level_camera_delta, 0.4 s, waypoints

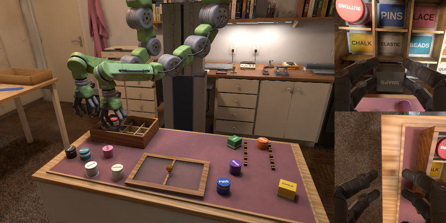R -410 451 1032, 0 100 0, 97 0 -25, 37, tips 19 -26 146, 18 26 147, -18 26 147, -18 -26 146. L -260 475 941, 2 100 4, 95 0 -30, 36, tips 18 26 146, 18 -25 146, -18 -28 147, -18 28 147. Base. Camera 1374, -1 40 92, 100 3 0

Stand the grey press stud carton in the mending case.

R500500500t500500500i500500500m500501500r500500500 L499518500500500500518t500509500i500490500m500518494r500482493 B500500500
